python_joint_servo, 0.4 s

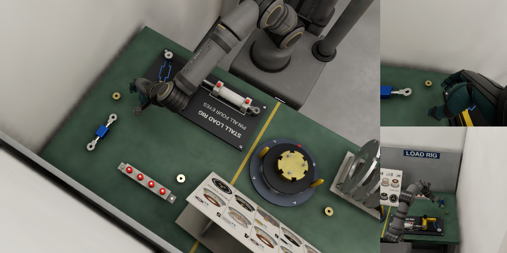R joints 26 29 11 86 -51 70 137, 491 -265 102, 28 -20 -94, -58 -81 0, 51, tips 13 7 105, 18 71 106, 3 71 105. Torso joints 522. Base. Camera 790 63 1066, -30 -14 -94, -53 85 4
arm.servo_j([0.452, 0.512, 0.198, 1.505, -0.888, 1.226, 2.387])
arm.gripper.move(0.051)
arm.move_thumb(0.013, 0.007, 0.105)
arm.move_index(0.018, 0.071, 0.106)
arm.move_middle(0.003, 0.071, 0.105)
torso.move(0.522)
base.move(0.000, 0.000, 0.000)

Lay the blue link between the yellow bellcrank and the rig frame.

arm.servo_j([0.508, 0.667, 0.225, 1.274, -0.935, 1.020, 2.043])
arm.gripper.move(0.052)
arm.move_index(0.018, 0.072, 0.106)
arm.move_middle(0.003, 0.072, 0.105)
